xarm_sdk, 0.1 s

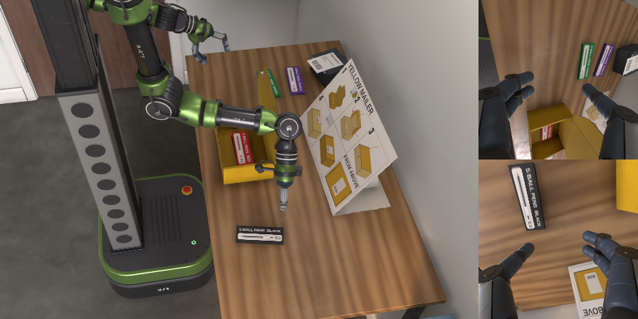R 427 -392 135, 0 0 -100, 22 98 0, 71, tips 0 -45 146, 12 43 147, -12 43 147. L 310 214 174, 42 0 -91, 91 0 42, 71, tips 0 45 145, 12 -43 146, -12 -43 147. Base. Camera 149 -1259 1445, 10 61 -79, 99 -16 0
right.set_servo_cartesian([427.0, -391.6, 135.4, -179.9, 0.2, 167.5])
right.set_gripper_position(477)
right.move_thumb(0.0, -44.6, 145.5)
right.move_index(11.5, 43.2, 146.8)
right.move_middle(-11.5, 43.5, 146.9)
left.set_servo_cartesian([309.6, 214.0, 173.6, 155.1, 0.1, 90.2])
left.set_gripper_position(477)
left.move_thumb(0.0, 44.5, 145.4)
left.move_index(11.5, -43.2, 146.5)
left.move_middle(-11.5, -43.4, 146.6)
base.move(0.0, 0.0, 0.0)

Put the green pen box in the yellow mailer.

right.set_servo_cartesian([427.0, -392.9, 134.7, -179.9, 0.2, 167.5])
right.set_gripper_position(481)
right.move_thumb(0.0, -44.7, 145.5)
right.move_index(11.5, 43.1, 146.8)
right.move_middle(-11.5, 43.8, 146.9)
left.set_servo_cartesian([331.1, 211.1, 163.1, 156.6, -0.2, 91.5])
left.set_gripper_position(480)
left.move_thumb(0.0, 44.4, 145.3)
